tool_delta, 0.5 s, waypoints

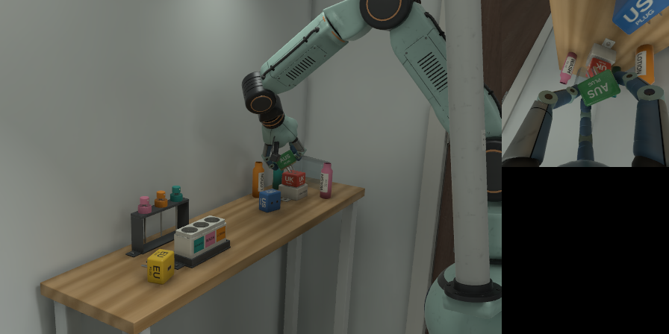R 120 342 1447, 39 71 59, -74 -14 65, 39, tips 0 -13 148, 48 27 148, -12 8 147. Camera 480, 1 25 97, 100 -3 0

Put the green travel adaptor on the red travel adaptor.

R483506516496491542485t500502499i488492500m503503499
